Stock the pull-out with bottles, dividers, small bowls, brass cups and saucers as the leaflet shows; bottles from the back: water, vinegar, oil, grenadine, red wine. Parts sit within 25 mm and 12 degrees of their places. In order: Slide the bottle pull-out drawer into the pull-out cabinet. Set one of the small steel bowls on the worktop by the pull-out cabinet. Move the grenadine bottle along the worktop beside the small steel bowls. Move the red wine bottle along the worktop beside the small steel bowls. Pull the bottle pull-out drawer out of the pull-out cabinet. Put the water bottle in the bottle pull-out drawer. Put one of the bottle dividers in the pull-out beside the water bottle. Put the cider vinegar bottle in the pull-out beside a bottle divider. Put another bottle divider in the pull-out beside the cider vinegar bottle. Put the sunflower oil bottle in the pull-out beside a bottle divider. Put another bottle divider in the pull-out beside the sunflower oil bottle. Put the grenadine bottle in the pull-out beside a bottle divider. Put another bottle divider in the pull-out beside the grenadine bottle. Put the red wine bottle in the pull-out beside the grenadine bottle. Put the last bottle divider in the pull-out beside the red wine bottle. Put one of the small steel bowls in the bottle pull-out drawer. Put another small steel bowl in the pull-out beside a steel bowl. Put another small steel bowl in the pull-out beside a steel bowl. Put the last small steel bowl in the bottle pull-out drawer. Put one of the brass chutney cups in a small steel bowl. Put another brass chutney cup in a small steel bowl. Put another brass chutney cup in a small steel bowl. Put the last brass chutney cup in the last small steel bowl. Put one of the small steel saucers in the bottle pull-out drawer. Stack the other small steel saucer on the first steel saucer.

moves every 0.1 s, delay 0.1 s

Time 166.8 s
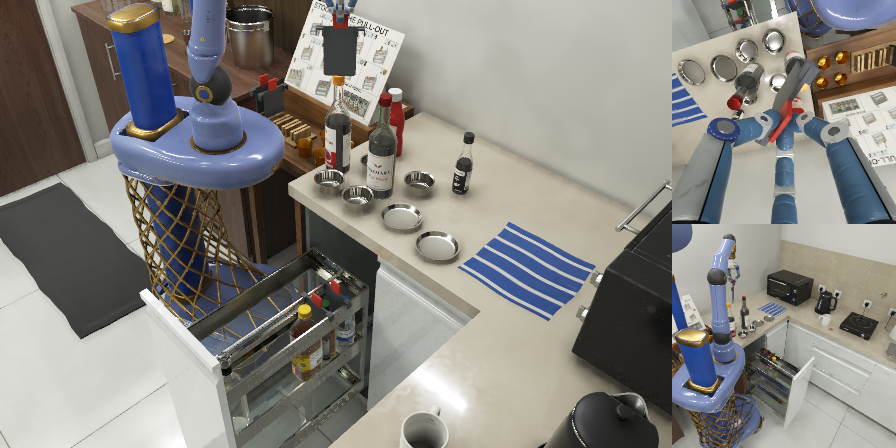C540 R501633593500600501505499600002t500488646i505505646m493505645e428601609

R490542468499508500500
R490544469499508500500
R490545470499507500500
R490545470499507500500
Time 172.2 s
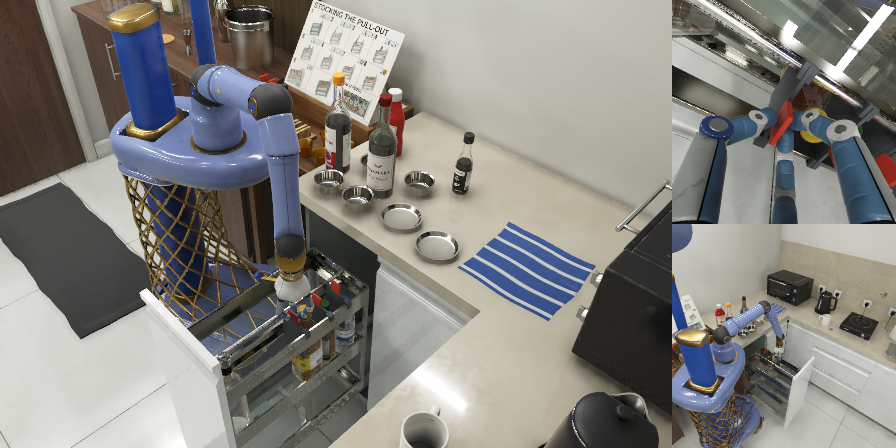C540 R471797509500600500570500571012t500483646i509508646m490507645e463662545

Ri504501500m497501501
Ri504500500m497501501
Ri503500501m497501502
Ri502500501
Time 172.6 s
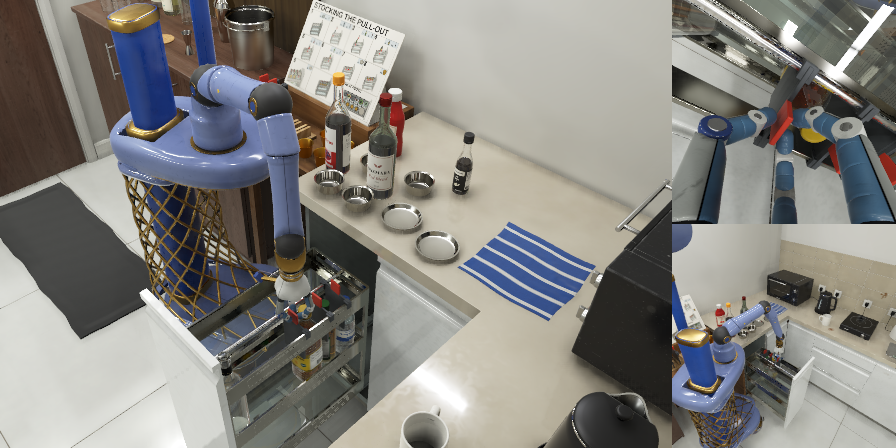C540 R471797509500600500570500571015t500483646i513508646m487508646e463662545

hold
Rm499500500
R500497500
R500493500
R500484500
R500473500
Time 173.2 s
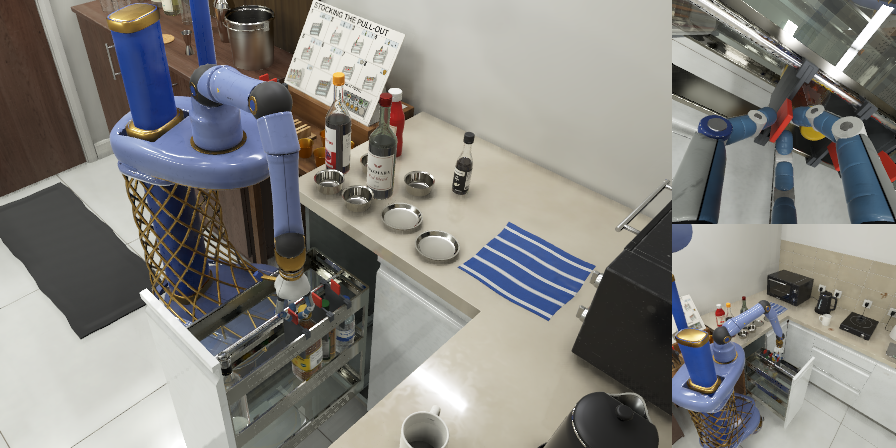C540 R471795509500600500570500571017t500483646i514509647m485509647e463659546

R500462500t500494501i505503500m495503500
R500454500t500488501i510506500m490505500
R500449500t500484500i514508500m486508500
R500446500e496463523
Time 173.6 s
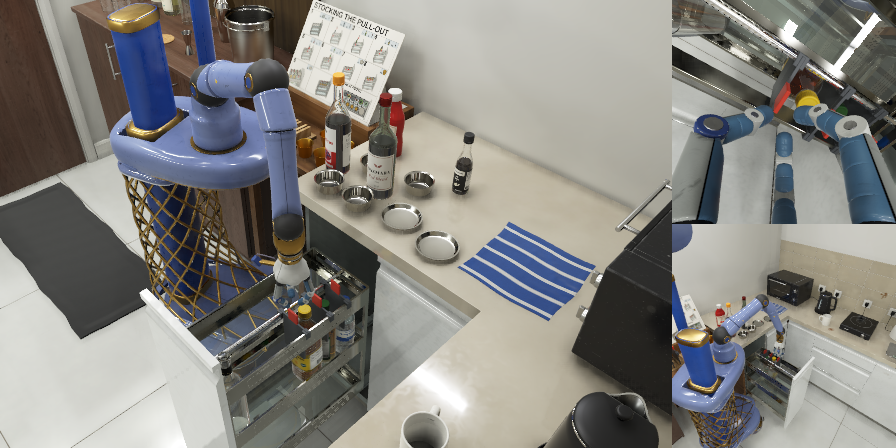C540 R471780509500600500570500571028t500477647i519511647m481511646e461648550

R501446500e496465525
R501446501e493468524
R502448505e492469525
R504451512e492471528
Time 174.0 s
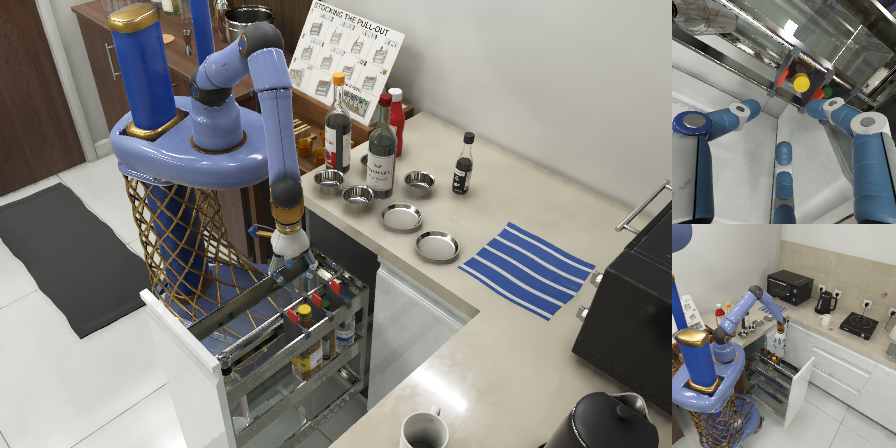C540 R471756509500600499570500571051t500466646i529517647m471517647e458632560

R507454520
R510457527
R511459532
R512460535
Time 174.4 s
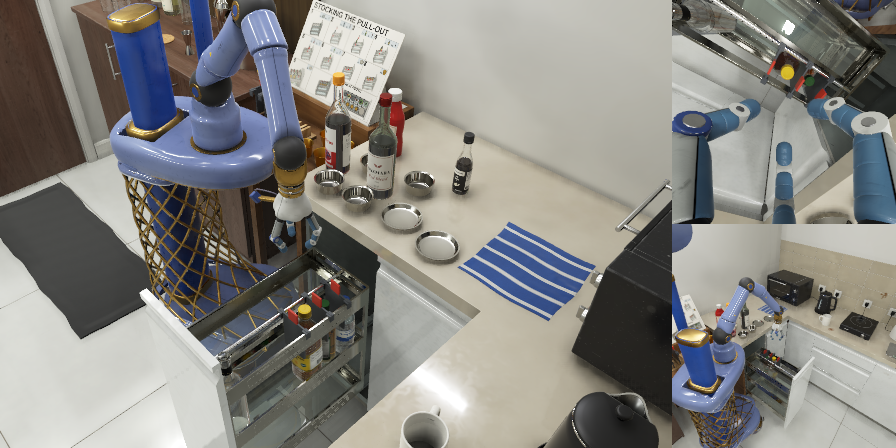C540 R475733519500600499570500571052t500466646i529517647m471517647e452616578

R512460536
R513461536
R513461536
R513461536
